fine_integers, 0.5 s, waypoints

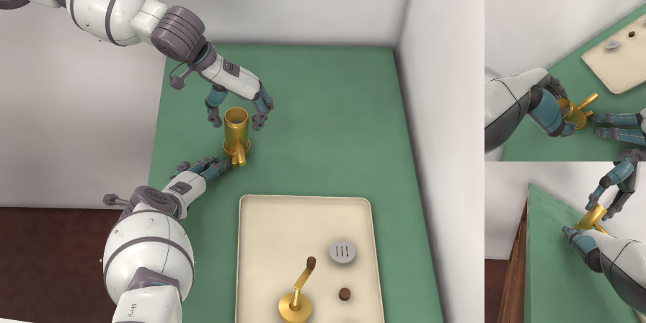R 712 -16 762, 15 12 -98, 81 56 19, 36, tips 73 128 92, 37 178 119, 6 190 125. L 860 73 904, -1 0 -100, -92 39 1, 64, tips 21 -16 153, 30 -100 155, 6 -100 154. Base. Camera 488 -814 1937, 25 58 -77, 92 -39 1
71205,-1611,76236,14142,26981,2689,3552,7285,12772,9200,3720,17770,11907,612,18959,12546,86020,7309,90445,17296,-26124,-22,6390,2138,-1577,15312,2983,-10021,15482,614,-9993,15445,0,0,0

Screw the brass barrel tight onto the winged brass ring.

71074,-1668,75859,14256,27131,2378,3217,7267,12784,9193,3729,17766,11913,503,18342,13200,86306,7521,90378,27296,-15433,12,6345,2107,-1585,15313,3004,-10040,15439,615,-10000,15440,-13,-10,-2
